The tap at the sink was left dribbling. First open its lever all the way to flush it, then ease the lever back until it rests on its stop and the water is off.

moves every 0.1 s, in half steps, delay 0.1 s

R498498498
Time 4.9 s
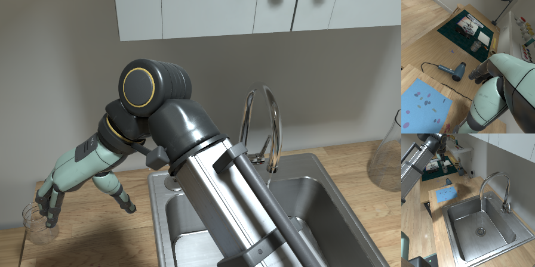C539 R460611340500600500402500480096t515488623i521606624m504606625r487607622e500572331

R504500500500502502500t500503501i500497501m500496500r500496500
R514502502500506502500t500507501i500493501m500493500r500493500
R537506509497512506500t500510501i500490501m500490500r500490500
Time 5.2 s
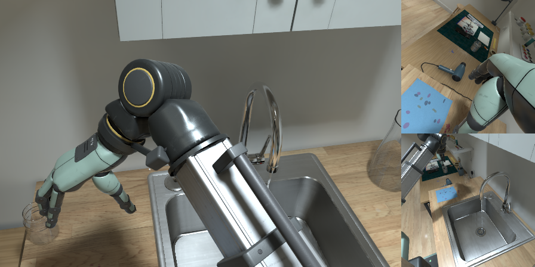C539 R460611340500600500402500481096t515489624i521604625m504604625r488604622e501572331

R565512514493520509500t500511500i500490500m500490500r500490500
R596516522490528515500t500510500i500490500m500489500r500490500
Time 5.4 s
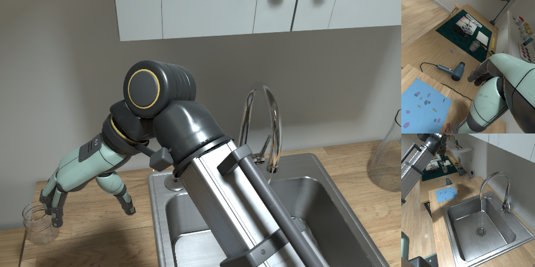C539 R463611340498600499401498484085t515497624i521596626m504597625r488598622e505573331

R620520527488534517500t500510500i500490500m500489500r500490500
R635522531488538519500t500510500i500490500m500489500r500489500
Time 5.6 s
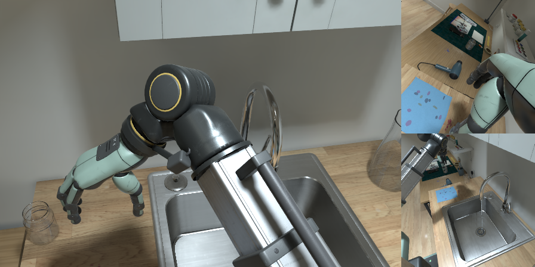C539 R470613342494600497401494491072t515503624i521590626m504591625r488591622e514576331

R643522534486538518500t500506500i500496500m500495500r500495500
R647522534486536518500t500504500i500496500m500495500r500495500
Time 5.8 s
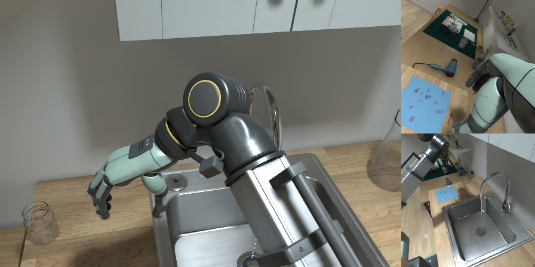C539 R480614345489599494401489501059t515509624i521583626m504584625r488584622e526580331

R647520534486534518500t500504500i500496500m500496500r500496500
R647520534486534518500t500504500i500497500m500498500
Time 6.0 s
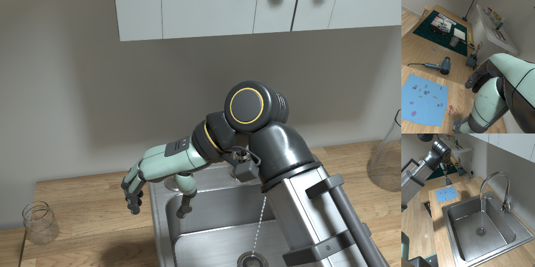C539 R491616347483598491402484511056t515511624i521582626m504582625r488582622e538583332

R647522534486534516500t501515498i500492499m500496499
R647522536486534516500t500501500i500499500m500499500
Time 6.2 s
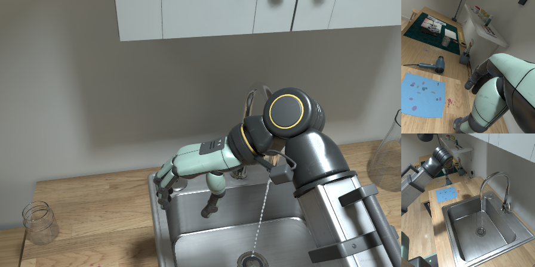C539 R502617350477597489404480520050t515514624i521580626m504580625r488580622e549587332

R647524536486534516500
R646522538486534516500
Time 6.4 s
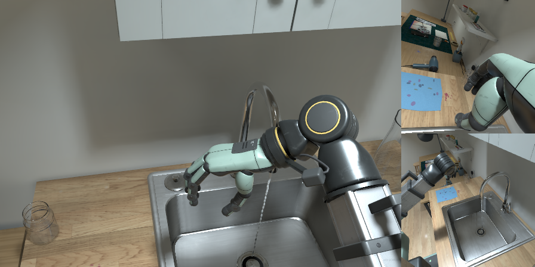C539 R513619353472595488407476529044t515519624i521577625m504579625r488580622e560590332

R646524538486534516500
R646524542484534516500
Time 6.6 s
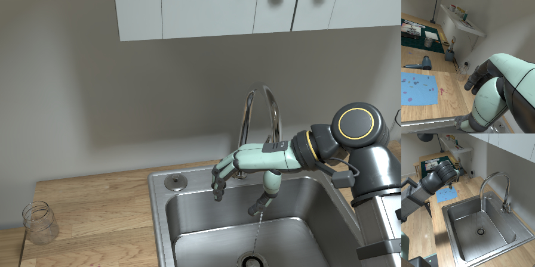C539 R524621356466593487412473538049t515515624i521579626m504579625r488580622e570593332

R643526546484534516500
R638528554484534518500
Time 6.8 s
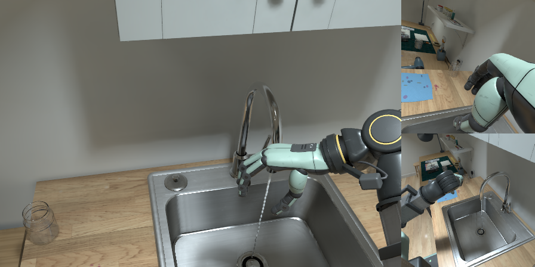C539 R534623359460591487417471547049t515515624i521579626m504579625r488580622e580596333

R633528563484534518500
R623530580484534518500
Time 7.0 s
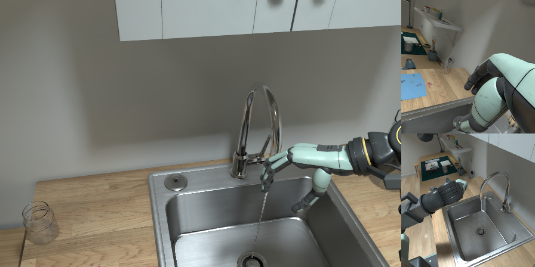C539 R545625363455588486423469556049t515515624i521579626m504579625r488580622e590599335

R609532596484534518500
R591534612484534518500
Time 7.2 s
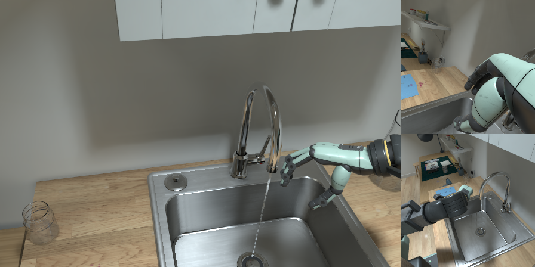C539 R554627369449585487430468563049t515515624i521579626m504579625r488580622e598603339

R571536624482532516500
R552536633482532516500
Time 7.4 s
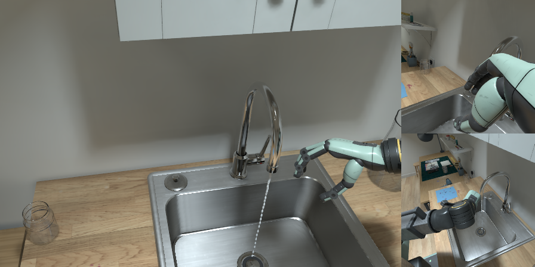C539 R561629377444582488437467571049t515515624i521579626m504579625r488580622e603606345

R535538639482530514500
R522540644484528514500
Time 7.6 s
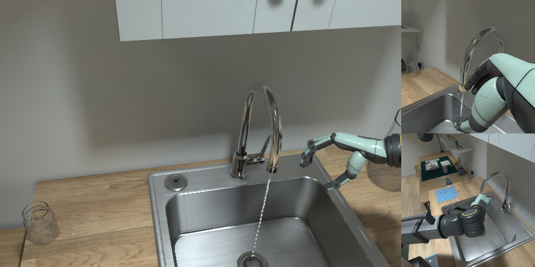C539 R565632387439579488444469577049t515515624i521579626m504579625r488580622e607609353

R510540644486528514500
R500540645486528516500
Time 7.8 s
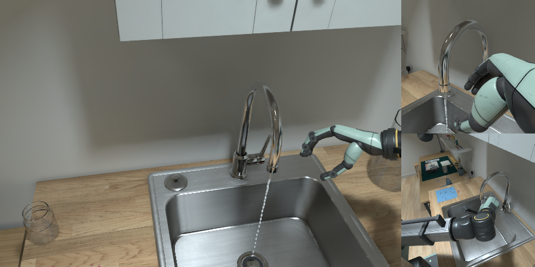C539 R566635398436576489451470582049t515515624i521579626m504579625r488580622e608612361

R492538644486528516500
R486538643486526516500
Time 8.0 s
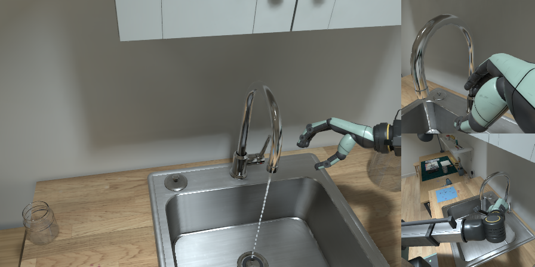C539 R567638409432572491459472586049t515515624i521579626m504579625r488580622e608616370

R482538643486526514500
R481536635486524514500
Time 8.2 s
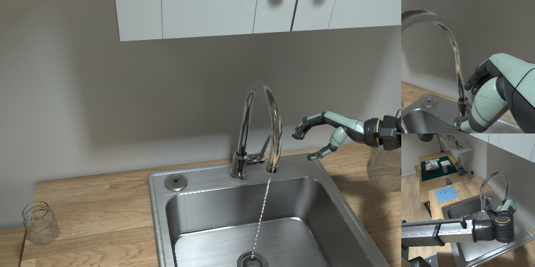C539 R566641420428569493465474590049t515515624i521579626m504579625r488580622e608619378

R483532621486522512500
R484524597491518509500
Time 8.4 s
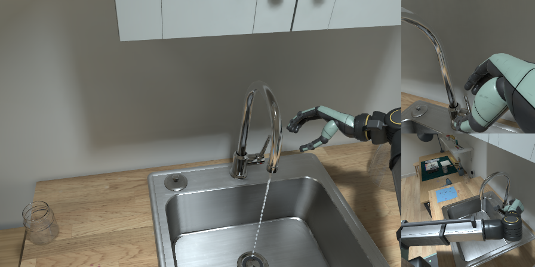C539 R565644431425566495472476593049t515515624i521579626m504579625r488580622e607622386

R487516569493514507500
R493510543
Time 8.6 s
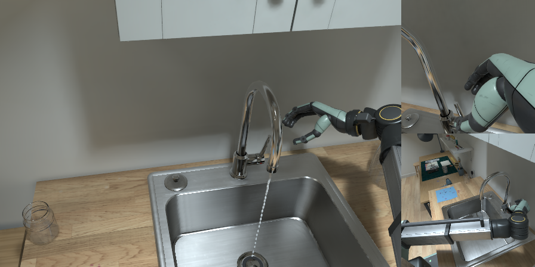C539 R563646438423564496477478595049t515515624i521579626m504579625r488580622e606624391

hold
hold
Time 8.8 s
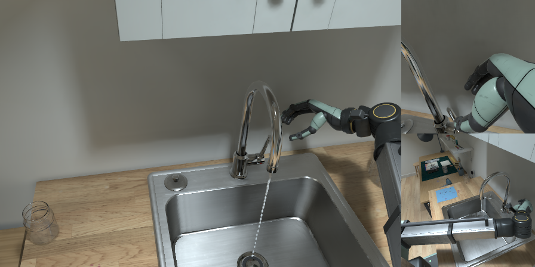C539 R563646442422563497479479596049t515515624i521579626m504579625r488580622e605625393

R496498501500502500500
hold
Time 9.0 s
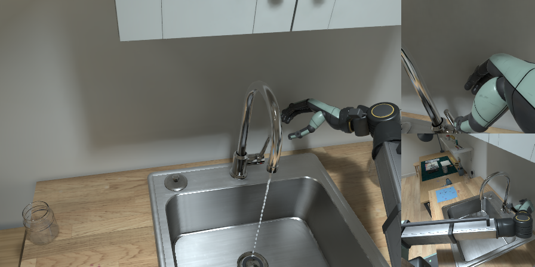C539 R563647442422563497480479596049t515515624i521579626m504579625r488580622e605625394

hold
R496498498i500499500
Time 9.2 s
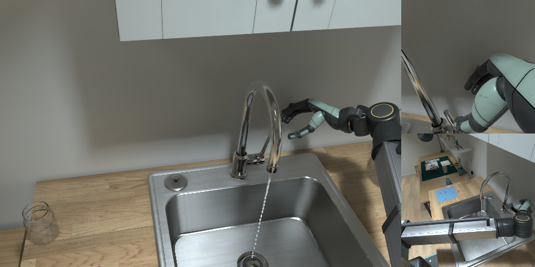C539 R563647443422563498480479596049t515515624i521579626m504579625r488580622e605625393

R493504495t500503500i500496500m500496500r500496500
R485510492t500505500i500495500m500495500r500495500
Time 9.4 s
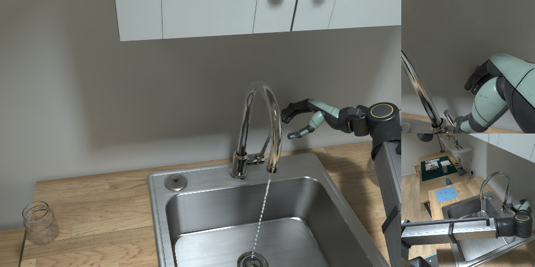C539 R563647443422563498481479596049t515515624i521578626m504579625r488580622e605625393

R475522489i500495500m500495500r500495500
R466530486t500504500i500494500m500495500r500495500
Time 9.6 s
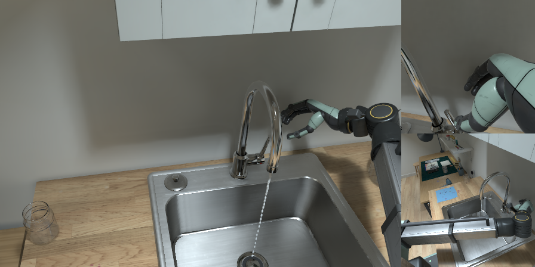C539 R562648442422563498481479596042t515518624i521575626m504575625r488576622e604626393

R459536487t500504500i500494500m500495500r500495500
R455538488t500504500i500494500m500495500r500495500
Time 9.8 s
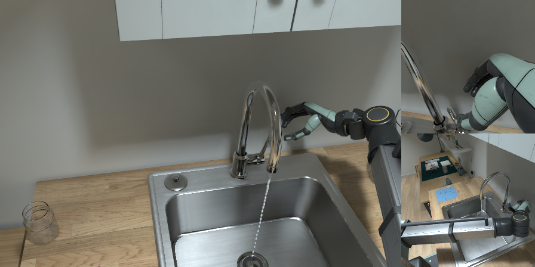C539 R559650441422563498481479596037t515520624i521571626m504572625r488573622e601629392

R457536491t500504500i500494500m500495500r500495500
R459530493t500504500i500494500m500495500r500495500
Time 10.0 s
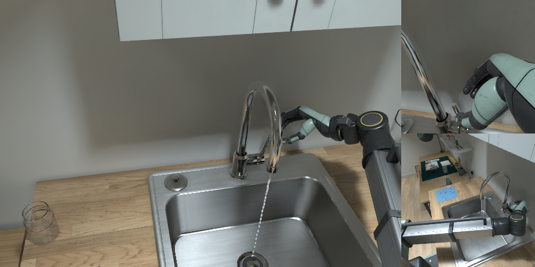C539 R556653440422563498481479596031t515522624i521567626m504569625r488570622e598631391

R466524496t500504500i500494500m500495500r500495500
R476516497t500505500i500494500m500495500r500495500
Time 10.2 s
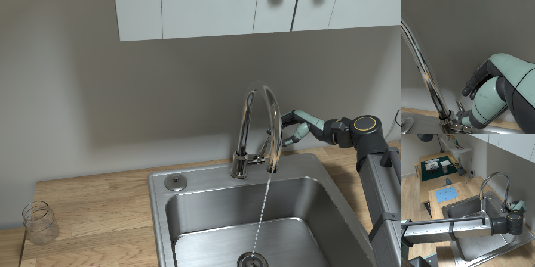C539 R553656440422563498481479596025t515525624i521564626m504566625r488566622e596633391

R486508498t500505500i500494500m500495500r500495500
Rt500505500i500494500m500495500r500495500
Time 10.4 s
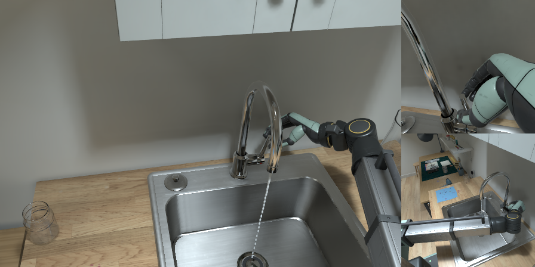C539 R552657440422563498481479596019t515528624i521560626m504563625r488563622e595634391

Rt500505500i500494500m500495500r500495500
Rt500505500i500498499m500495500r500495500
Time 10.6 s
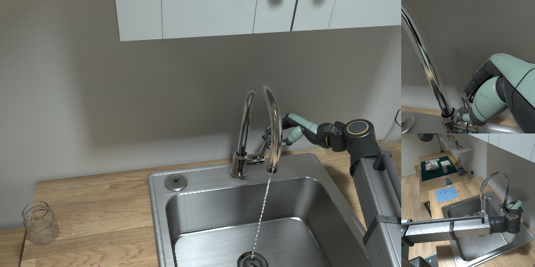C539 R551657440422563498481479596013t515531624i521557626m504559625r488560622e595634391

Rt500505500i500499499m500495500r500495500
Rt499505500m500500499r500494500
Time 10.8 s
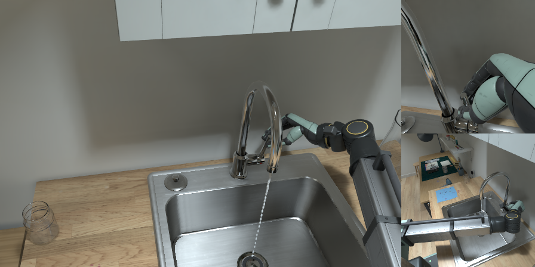C539 R551657440422563498481479596008t516534625i521556626m504558626r488557622e595634391

Rt499501500m500498499r500494500
Rt500508497i500494498m500495498
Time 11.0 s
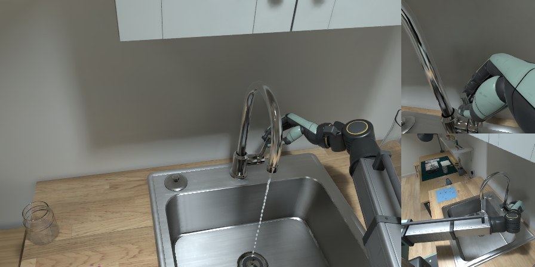C539 R551657440422563498481479596007t515535625i521557626m504558626r488553622e595634391

Rt502516494i499489496m500492497
R498498498t503522491i499486494m501491496
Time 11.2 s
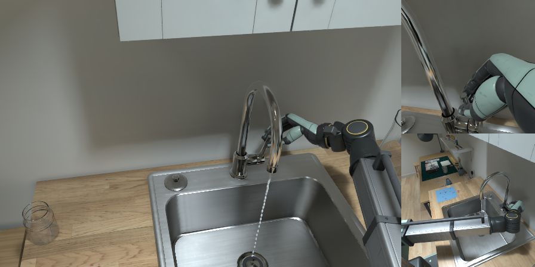C539 R551657440422563498481479596006t515536624i521556625m504557626r488551622e595634391

Rt502514495i499491497m501493497
R499498494504500500500
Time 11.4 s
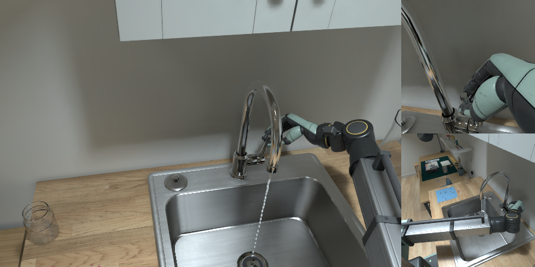C539 R551658440422563498481479596004t516537624i521555625m504557626r488550622e594634390

R501500490508500501500t501514495
R502502480518500502500
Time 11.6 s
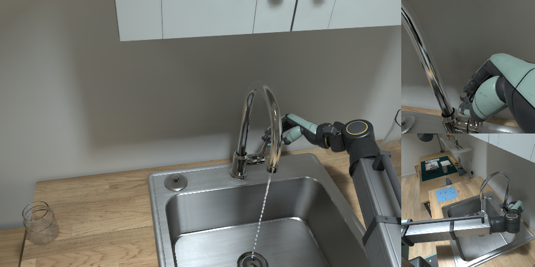C539 R551658440422563499481478596004t516537624i521555626m504557626r488550622e595635390

R503506472526500505500t501516494i499489495
R504510464532500506500t501517493i499487494m500491496
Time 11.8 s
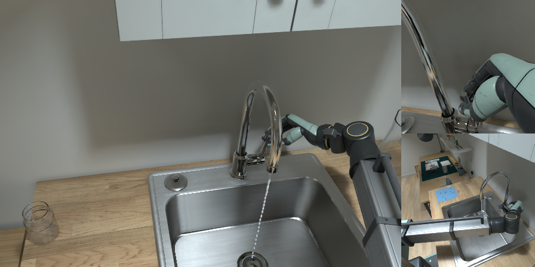C539 R551658439422562501481474595004t516538624i521556626m504558626r488550622e595637388

R507512461535500506500t502518493i499485494m500489496
R507516459537500507500m500489495
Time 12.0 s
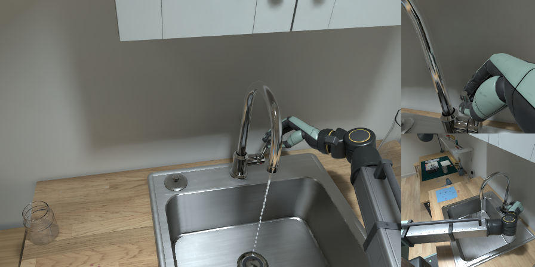C539 R551658437421560506481466592004t516538623i521556625m504558626r488550622e595640384

R507518461537500507500
R507520463535500508500
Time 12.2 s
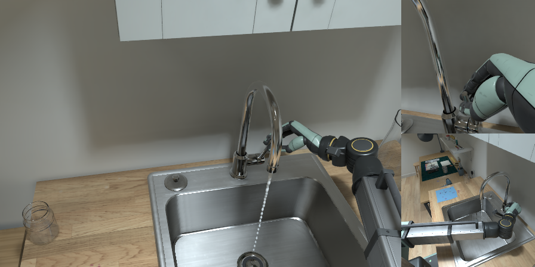C539 R552659435420558512482457588003t516539623i522556626m503558626r488550622e596644380

R506520467533500508500
R506520470530500506500
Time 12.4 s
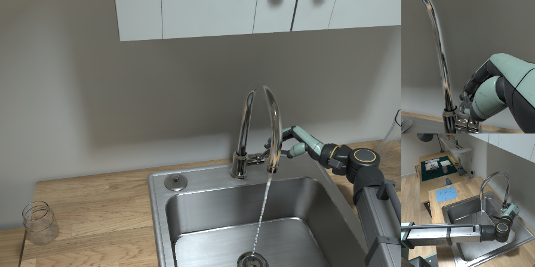C539 R552661433418555518483448584003t516539623i522555626m503558626r488550622e596648377

R505516474526500505500
R502514480518500504500
